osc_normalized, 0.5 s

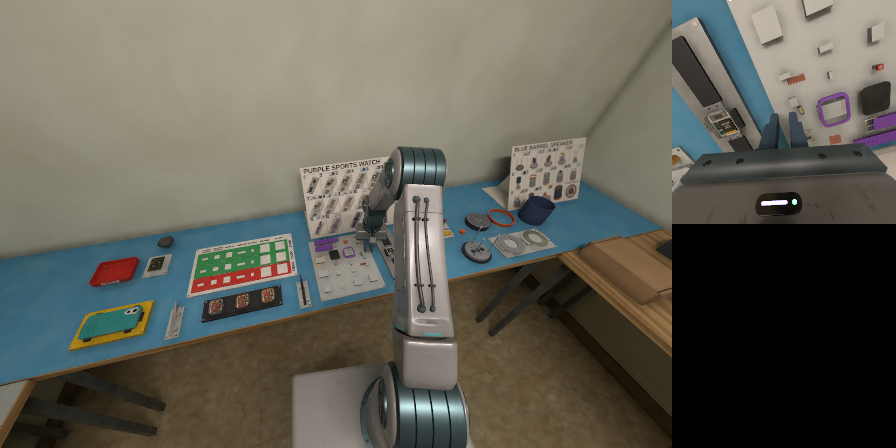R 600 -67 34, 0 0 -100, 14 99 0, 14. Base. Camera 5 139 771, 71 -9 -70, -13 -99 0

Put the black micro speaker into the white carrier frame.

[0.004, 0.143, -0.015, -0.003, 0.000, 0.528, 0.75, 0.000, 0.000, 0.000]
